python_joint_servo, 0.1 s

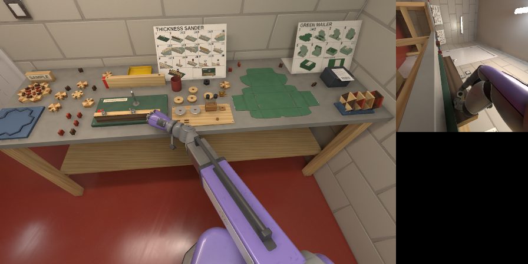R joints -44 74 114 110 -35 -153, 516 616 43, 53 68 -51, -33 72 61, 2, tips 14 31 122, 16 63 122, 7 33 76, -8 29 70, -17 31 61. Torso joints 597. Base. Camera 26 197 729, 57 20 -80, 33 -94 0
arm.servo_j([-0.771, 1.283, 0.114, 1.918, -0.616, -2.669])
arm.gripper.move(0.002)
arm.move_thumb(0.014, 0.031, 0.122)
arm.move_index(0.016, 0.063, 0.122)
arm.move_middle(0.007, 0.033, 0.076)
arm.move_ring(-0.008, 0.029, 0.070)
arm.move_little(-0.017, 0.031, 0.061)
torso.move(0.597)
base.move(0.000, 0.000, 0.000)

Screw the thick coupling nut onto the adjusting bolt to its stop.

arm.servo_j([-0.809, 1.379, 0.108, 1.287, -0.497, -2.279])
arm.gripper.move(0.011)
arm.move_thumb(0.014, 0.024, 0.121)
arm.move_index(0.015, 0.068, 0.122)
arm.move_middle(0.007, 0.034, 0.081)
arm.move_ring(-0.008, 0.030, 0.073)
arm.move_little(-0.017, 0.031, 0.062)
